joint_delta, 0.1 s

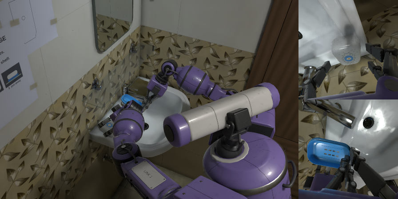R joints 21 64 18 92 -97 84 79, 536 -465 964, 35 34 -87, -90 -14 -42, 0. L joints 97 -6 -75 45 -143 61 -112, 657 -332 894, 59 -17 -79, 27 96 -1, 108. Torso joints 479. Camera 83 570 1960, 29 -71 -64, -91 -42 5

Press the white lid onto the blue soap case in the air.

R499497501500507498471500 L495550508615508543531501
